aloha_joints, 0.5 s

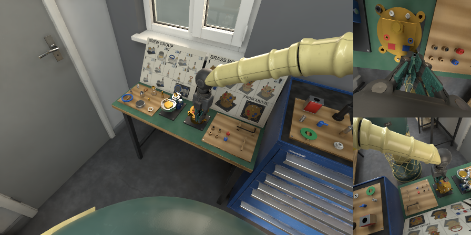R joints 110 0 54 91 113 56 89, 687 198 838, 0 0 -100, -20 -98 0, 8. Torso joints 625. Camera 120 37 1472, 60 31 -74, 46 -89 0
[1.915, -0.006, 0.940, 1.588, 1.977, 0.976, 1.554, 0.07, 0.625]

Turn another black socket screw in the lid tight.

[1.930, -0.028, 0.918, 1.577, 2.009, 0.958, 1.783, 0.00, 0.625]
